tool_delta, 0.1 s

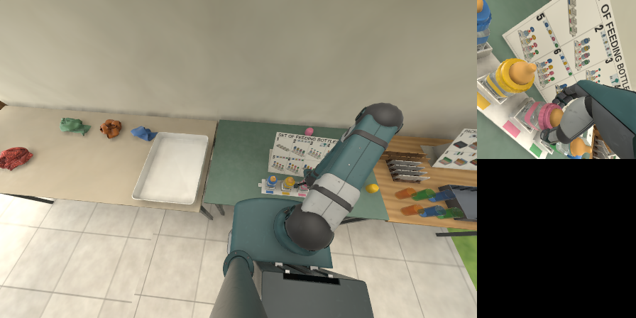R 415 907 322, 31 93 -21, 14 17 98, 52, tips 14 13 125, 24 81 125, 7 80 126. Base. Camera 1037, 0 88 47, 100 0 0

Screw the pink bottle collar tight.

R498500501510534543485t502503500i500498501m500498500 B500500500
